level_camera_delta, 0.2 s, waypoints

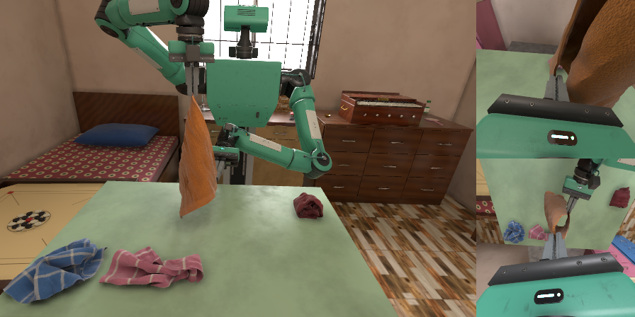R -117 118 704, 0 100 -1, 96 0 27, 4. L -55 378 713, -16 33 -93, -99 1 17, 3. Base. Camera 1320, 2 40 92, 100 -4 0

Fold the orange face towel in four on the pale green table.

R500500500500500500496 L500500500500500500497 B500500500
